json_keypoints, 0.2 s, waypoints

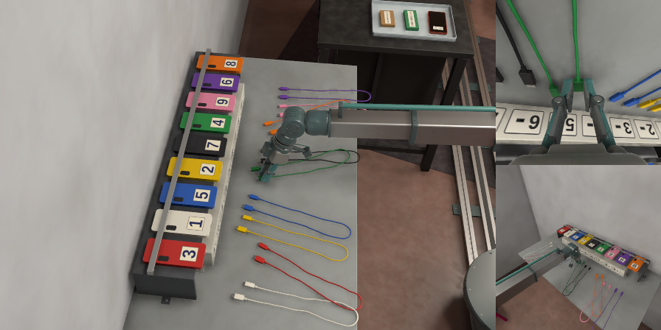R 987 16 20, 33 10 -94, -30 95 0, 15. Base. Camera 903 1226 1434, 8 -66 -75, -99 -11 0
{"arm": {"points": [947.5, 4.0, 132.4, 992.1, -0.6, 19.7, 981.6, 32.7, 19.6]}, "base": [0.0, 0.0, 0.000]}

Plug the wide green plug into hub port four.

{"arm": {"points": [948.2, 5.8, 146.4, 990.7, 7.3, 33.7, 984.9, 26.9, 33.6]}, "base": [0.0, -0.2, 0.000]}
